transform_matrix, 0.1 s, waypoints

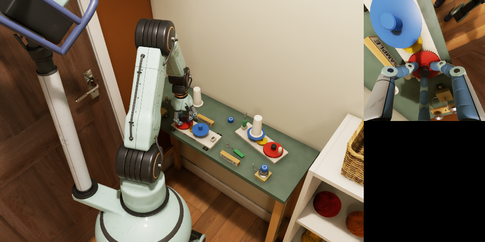R 407 60 46, 0 0 -100, -29 96 0, 29, tips 0 -22 147, 19 11 146, -20 11 146. Camera -491 -407 1100, 61 32 -73, 39 -92 -8
matrix: -0.957 -0.291 -0.003 0.407 -0.291 0.957 0.000 0.060 0.002 0.001 -1.000 0.046; gripper: 0.029; thumb: 0.000 -0.022 0.147; index: 0.019 0.011 0.146; middle: -0.020 0.011 0.146

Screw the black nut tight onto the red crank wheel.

matrix: -0.739 -0.674 -0.002 0.408 -0.674 0.739 -0.001 0.060 0.002 0.001 -1.000 0.045; gripper: 0.030; thumb: 0.000 -0.023 0.147
